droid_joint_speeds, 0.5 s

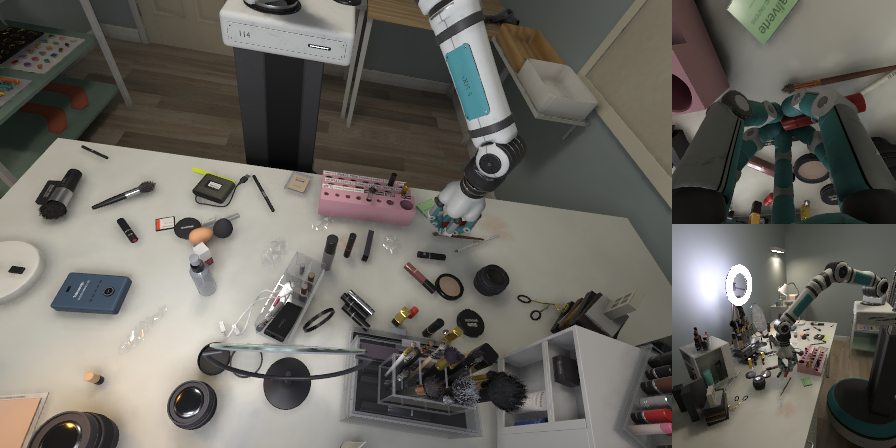R joints -48 66 64 4 52 22, 490 501 67, -8 0 -100, 92 39 -8, 14, tips 0 -14 143, 15 -10 145, 7 16 145, -8 10 143, -10 -4 142. Torso joints 720. Base. Camera 973 160 661, -60 9 -80, -4 99 14

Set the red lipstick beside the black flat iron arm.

[-0.33, 0.14, -0.10, -0.15, -0.15, 0.07, 1.00, 0.000, 0.000, 0.000, 0.002, 0.000, 0.001, 0.000, 0.000, 0.000, 0.000, 0.000, 0.000, 0.000, 0.000, 0.000, 0.000, 0.000, 0.000, 0.000]
